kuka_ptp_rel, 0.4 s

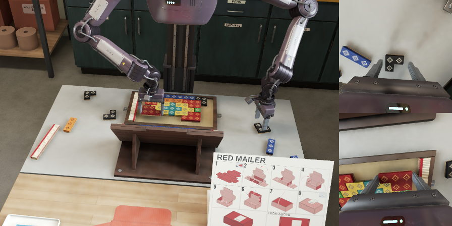R joints 13 39 -67 105 -59 -59 125, 232 -111 40, 0 0 -100, -1 -100 0, 89. L joints -17 70 -32 100 -43 -26 17, 246 394 33, 0 0 -100, -96 -28 0, 72. Torso joints 931. Base. Camera 1594 49 1204, -76 -4 -65, -8 100 2

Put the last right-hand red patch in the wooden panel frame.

R: PTP_REL {A1 0.04, A2 -0.09, A3 -0.23, A4 -0.30, A5 0.52, A6 0.05, A7 -0.39}
R: GRIP(84.5)
L: PTP_REL {A1 0.21, A2 -0.33, A3 -0.01, A4 -0.21, A5 -0.20, A6 -0.13, A7 0.11}
